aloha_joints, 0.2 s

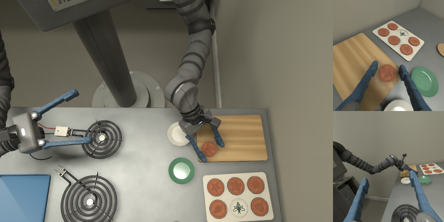R joints 4 24 8 118 -102 102 -80, 406 -135 228, 7 100 -7, 99 -8 -13, 124. L joints 26 22 -38 106 31 -103 -95, 623 190 34, 68 17 -72, 24 -97 0, 65. Camera 683 -4 826, -30 14 -94, 43 90 0
[0.456, 0.378, -0.663, 1.850, 0.536, -1.805, -1.659, 0.53, 0.072, 0.424, 0.146, 2.065, -1.777, 1.772, -1.402, 1.00]

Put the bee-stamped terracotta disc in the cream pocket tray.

[0.455, 0.379, -0.664, 1.849, 0.534, -1.801, -1.659, 0.45, 0.072, 0.424, 0.145, 2.065, -1.777, 1.772, -1.402, 1.00]
